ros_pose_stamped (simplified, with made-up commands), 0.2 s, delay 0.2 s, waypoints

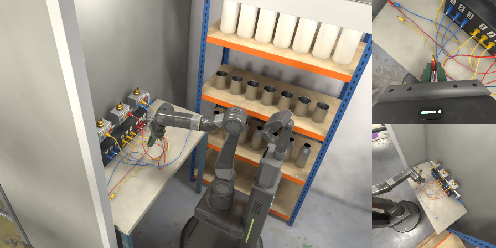R 483 83 986, 26 27 -93, 72 -70 0, 12. Base. Camera -249 1150 2256, 33 -68 -66, -88 -47 4
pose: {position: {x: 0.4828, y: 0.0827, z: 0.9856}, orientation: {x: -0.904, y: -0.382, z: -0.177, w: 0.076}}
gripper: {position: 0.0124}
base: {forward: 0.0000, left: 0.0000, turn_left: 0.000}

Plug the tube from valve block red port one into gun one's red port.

pose: {position: {x: 0.5078, y: -0.0137, z: 1.0127}, orientation: {x: -0.945, y: -0.266, z: -0.183, w: 0.051}}
gripper: {position: 0.0004}
base: {forward: 0.0010, left: 0.0001, turn_left: -0.001}
